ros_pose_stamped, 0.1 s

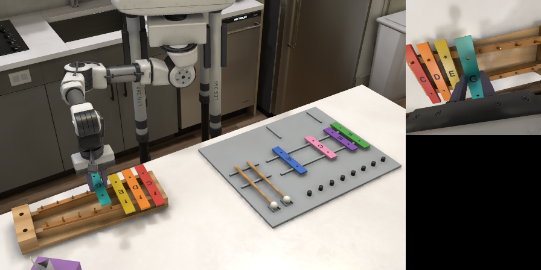R 685 -290 112, 0 1 -100, 31 -95 0, 29. Base. Camera 1746 -128 1041, -80 11 -59, 14 99 0
pose: {position: {x: 0.6855, y: -0.2900, z: 0.1123}, orientation: {x: -0.988, y: -0.156, z: -0.003, w: 0.003}}
gripper: {position: 0.0292}
base: {forward: 0.0000, left: 0.0000, turn_left: 0.000}

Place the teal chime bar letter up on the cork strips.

pose: {position: {x: 0.6913, y: -0.3120, z: 0.1003}, orientation: {x: -0.988, y: -0.152, z: -0.006, w: -0.002}}
gripper: {position: 0.0193}
